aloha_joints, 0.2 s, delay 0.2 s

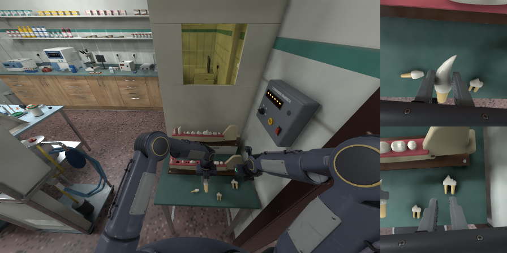R joints -20 18 -31 124 -22 18 9, 428 -263 173, 34 0 -94, 0 -100 0, 17. L joints -24 67 12 78 -27 54 48, 450 -90 66, -13 -4 -99, -5 -100 5, 26. Torso joints 563. Base. Camera 59 -1 789, 78 1 -62, 1 -100 0
[-0.421, 1.174, 0.205, 1.367, -0.479, 0.947, 0.844, 0.24, -0.357, 0.311, -0.539, 2.170, -0.389, 0.320, 0.154, 0.16, 0.563, 0.000, 0.000, 0.000]

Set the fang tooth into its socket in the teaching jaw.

[-0.436, 0.999, 0.115, 1.637, -0.663, 0.620, 0.834, 0.21, -0.357, 0.311, -0.539, 2.170, -0.390, 0.320, 0.155, 0.16, 0.563, 0.000, 0.000, 0.000]
